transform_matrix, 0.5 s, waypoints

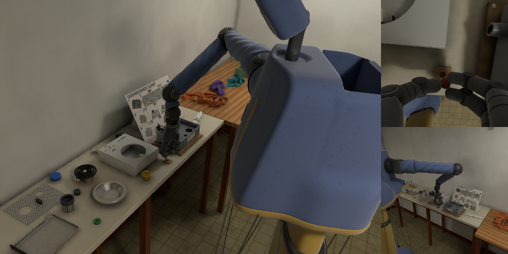R 473 -507 51, 5 -3 -100, -39 -92 1, 7, tips 0 -16 158, 15 13 160, -15 12 160. Base. Camera 266 954 1108, 6 -86 -51, -99 -11 8
matrix: 0.920 -0.388 0.049 0.473 -0.387 -0.922 -0.026 -0.507 0.055 0.005 -0.998 0.051; gripper: 0.007; thumb: 0.000 -0.016 0.158; index: 0.015 0.013 0.160; middle: -0.015 0.012 0.160
base: 0.000 0.000 0.000

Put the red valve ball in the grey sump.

matrix: 0.928 -0.319 0.194 0.436 -0.283 -0.940 -0.192 -0.607 0.244 0.124 -0.962 0.122; gripper: 0.000; thumb: 0.000 -0.015 0.158; index: 0.015 0.010 0.159; middle: -0.015 0.009 0.158
base: 0.000 0.000 0.001
